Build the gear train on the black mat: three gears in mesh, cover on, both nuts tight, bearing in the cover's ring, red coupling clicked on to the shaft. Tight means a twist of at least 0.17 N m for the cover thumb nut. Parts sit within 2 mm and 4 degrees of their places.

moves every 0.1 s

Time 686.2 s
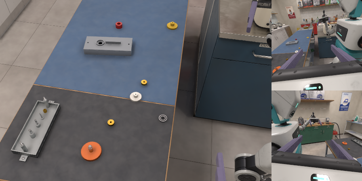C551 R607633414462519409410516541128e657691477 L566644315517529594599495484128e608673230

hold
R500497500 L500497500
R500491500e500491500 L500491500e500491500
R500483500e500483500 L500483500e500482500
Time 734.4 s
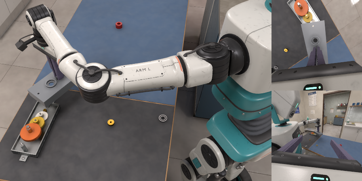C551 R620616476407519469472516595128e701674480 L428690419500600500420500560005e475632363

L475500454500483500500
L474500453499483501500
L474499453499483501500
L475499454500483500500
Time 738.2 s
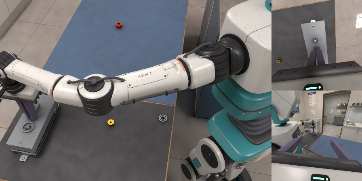C551 R620616476407519469472516595128e701674480 L409704384500600501402500520005e478632353

L500509500
L500506500
hold
hold
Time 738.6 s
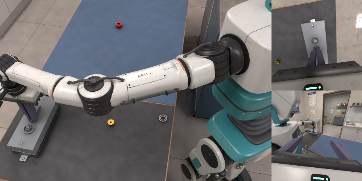C551 R620616476407519469472516595128e701674480 L409706384500600501402500520005e478633354

hold
L501500499500500500519
hold
L500500500
hold
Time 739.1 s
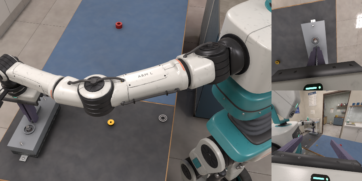C551 R620616476407519469472516595128e701674480 L409707384500600500402500520009e478633353

hold
hold
hold
hold
L500491500
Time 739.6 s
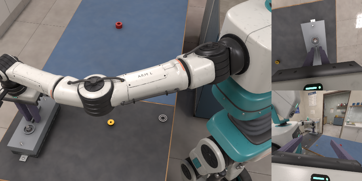C551 R620616476407519469472516595128e701674480 L409706384500600501402500520024e478633354

L503482500
L519480501500501500500
L537482502500502500538
L549489502499503500500
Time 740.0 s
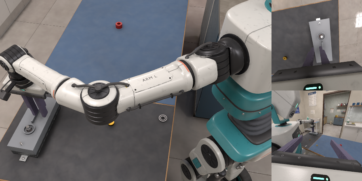C551 R620616476407519469472516595128e701674480 L420698385499600500402499522024e481628344

L554496503499503500500e519486463
L556500504500503499500e521489467
L556502504501503498500e519488474
L557503503500503498500e519488477
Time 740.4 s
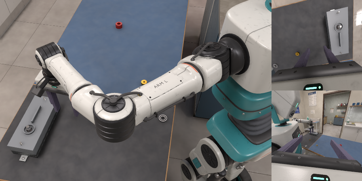C551 R620616476407519469472516595128e701674480 L444698387499600500404499526062e490622330

L556504503500504499500
L555507504500504499500
L554512503500503498500
L549522503500503498500
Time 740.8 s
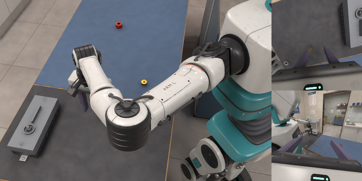C551 R620616476407519469472516595128e701674480 L468702388499600499405499532062e498617322

L542531503e503500496
L527531502500501499500
L512525501
L504515500
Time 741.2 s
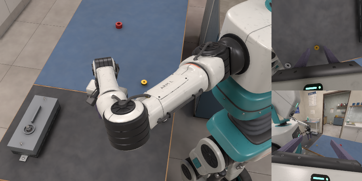C551 R620616476407519469472516595128e701674480 L478714389499600499406500533062e497617322

hold
hold
hold
hold
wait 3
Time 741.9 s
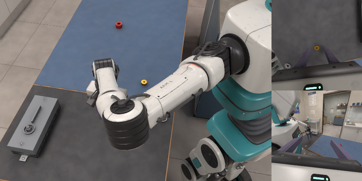C551 R620616476407519469472516595128e701674480 L478714389500600499406500533062e497618323

L499508500501501500479
L499516501
L500517500
L500513500500500499500
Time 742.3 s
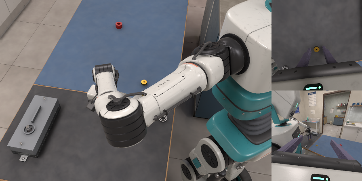C551 R620616476407519469472516595128e701674480 L478720389500600500406500534042e496618324

L500507500
hold
hold
L500500500500500500460
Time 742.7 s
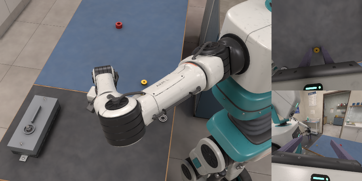C551 R620616476407519469472516595128e701674480 L478721389501600500406500534031e495619325

hold
hold
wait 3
L500493500
L499485500
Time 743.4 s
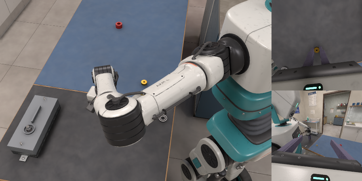C551 R620616476407519469472516595128e701674480 L478720389501600500406500534023e495618325

L496474498500498500500
L493468497500497500500
L492473497500497500500
L492483497500497500500
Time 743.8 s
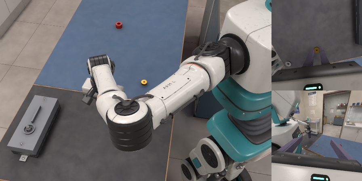C551 R620616476407519469472516595128e701674480 L475709388500600501405500530023e499616321

L495493498
hold
L500500500
hold
L499499499500499500500
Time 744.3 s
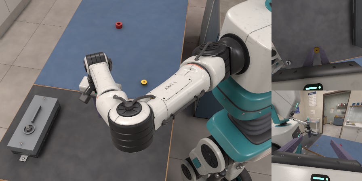C551 R620616476407519469472516595128e701674480 L474707388500600501404500529023e500616321

L493494497500497500500e502502498
L485488494500494500500e503502497
L471484489500489500500e501502499
L460484484500485500500e498502502
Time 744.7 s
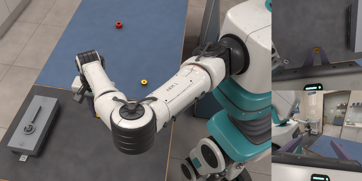C551 R620616476407519469472516595128e701674480 L467702385500600501402500519023e501617320

L454489482500483500500e495503504
L453494481499482501500e492503507
L452497482499482501500e489504510
L452499482500482501500e487507512
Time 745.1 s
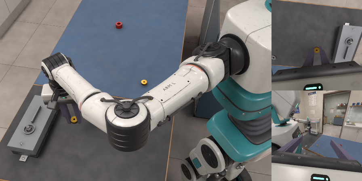C551 R620616476407519469472516595128e701674480 L446699377501600500400501492023e497618323

L452500481500482501500e486508514
L453501481499482501500e484510517
L453500481499482501500
L452500482499482502500
